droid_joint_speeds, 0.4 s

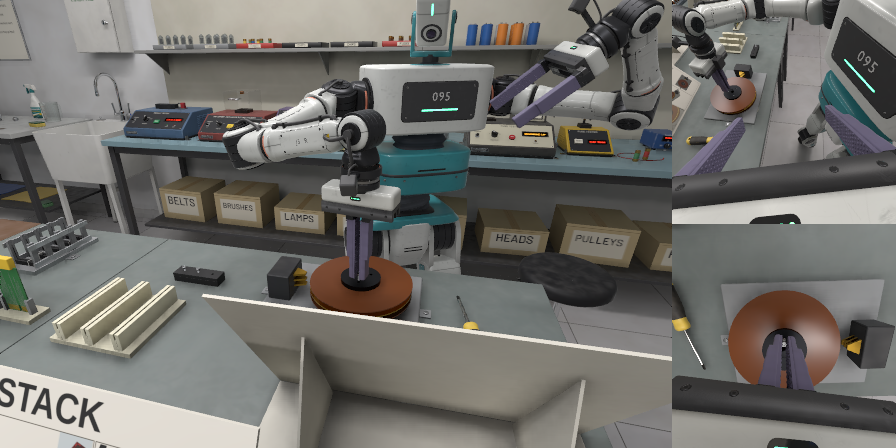R joints 69 54 -62 100 80 -103 -100, 468 -301 94, 0 0 -100, -61 -79 0, 8. L joints 84 43 -47 107 -50 90 -26, 337 57 354, -27 -70 -66, -96 26 12, 128. Torso joints 386. Base. Camera 1046 -474 463, -89 20 -41, 22 97 -1

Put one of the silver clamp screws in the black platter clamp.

[-0.01, 0.00, -0.01, 0.00, -0.01, 0.01, 0.00, 1.00, 0.00, 0.00, 0.00, 0.00, 0.00, 0.00, 0.00, 0.00, 0.000, 0.000, 0.000, 0.000]
